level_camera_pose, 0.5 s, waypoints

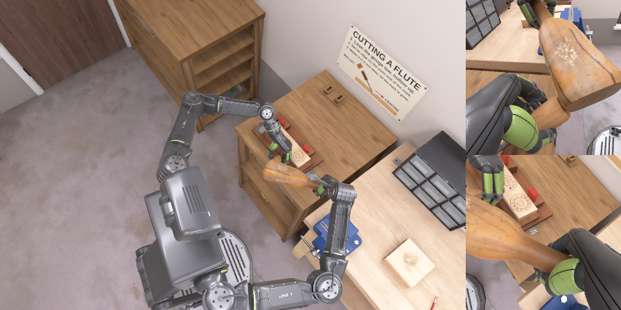R 295 1255 413, -33 93 -14, 40 27 88, 0, tips 17 48 120, 22 53 124, 6 43 120, -11 43 119, -28 50 109. L 154 1305 567, -21 86 -47, -89 3 45, 32, tips 13 -22 124, 21 -70 125, 4 -69 125, -13 -65 122, -27 -66 109. Base. Camera 2278, -2 91 42, 100 2 0
R574814353467593486540527588000t500500500i500500500m500500500r500500500l500500500 L539826392479586453411503545032t500500500i500500500m500500500r500500500l500500500 B500500500

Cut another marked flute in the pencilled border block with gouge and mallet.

R565800332458588478512529595000t501531481i497469481m499497498 L538826390479585453411503545017t505463485i499520494m500509497r501506498
